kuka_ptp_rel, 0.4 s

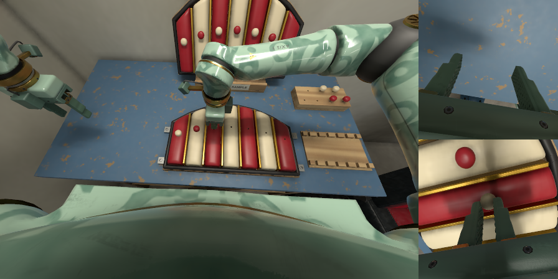R joints 98 14 -99 108 -125 98 -24, 399 -1 67, 0 0 -100, 100 -1 0, 15. L joints 83 89 -74 123 124 -108 68, 376 419 126, 0 0 -100, 0 -100 0, 68. Torso joints 267. Base. Head 3 66. Camera 155 3 472, 41 2 -91, 5 -100 0

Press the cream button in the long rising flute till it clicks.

R: PTP_REL {A1 -0.37, A2 -0.06, A3 -0.25, A4 -0.05, A5 -0.33, A6 -0.27, A7 0.20}
R: GRIP(0.5)
